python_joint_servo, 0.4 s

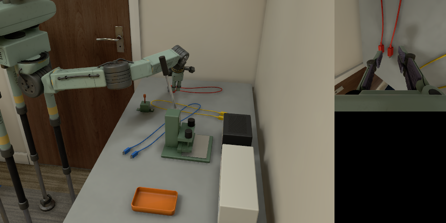R joints -10 101 -99 76 -54 61 42, 564 553 63, -31 43 -85, 49 -69 -53, 40. Torso joints 617. Base. Camera 1293 -790 815, -43 74 -51, 87 50 -1
arm.servo_j([-0.169, 1.763, -1.724, 1.327, -0.935, 1.072, 0.726])
arm.gripper.move(0.040)
torso.move(0.617)
base.move(0.000, 0.000, 0.000)

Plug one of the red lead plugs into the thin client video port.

arm.servo_j([-0.172, 1.758, -1.728, 1.326, -0.940, 1.065, 0.726])
arm.gripper.move(0.022)
